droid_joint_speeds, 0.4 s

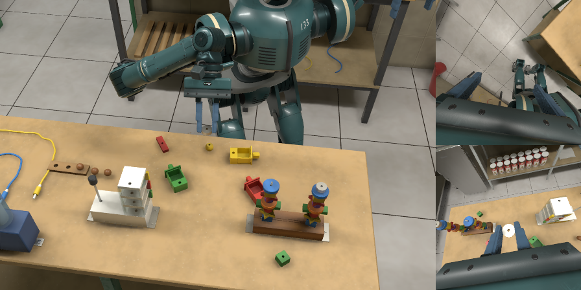R joints 102 69 -58 115 -105 111 59, 439 -379 302, 58 -26 -78, -41 -91 0, 25. L joints 13 139 22 102 -32 107 -154, 273 315 376, 0 0 -100, 0 -100 0, 110. Torso joints 328. Base. Camera 1172 -633 1114, -62 24 -75, 36 93 0

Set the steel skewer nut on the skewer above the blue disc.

[0.27, -0.58, -0.69, -0.24, -0.15, -0.20, 0.53, 0.81, 0.00, 0.00, 0.00, 0.00, 0.00, 0.00, 0.00, 0.00, 0.000, 0.000, 0.000, 0.000]
